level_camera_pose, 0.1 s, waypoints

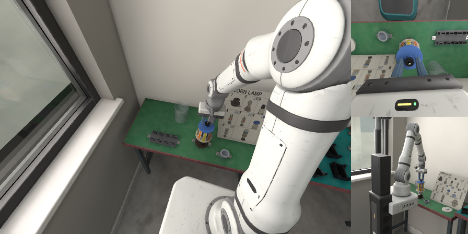R 158 586 409, 0 100 1, -99 0 17, 32. Base. Camera 1547, 0 80 60, 100 0 0
R539647352500600501401500517032 B500500500

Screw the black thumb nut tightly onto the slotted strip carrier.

R539647352500600501402500518000
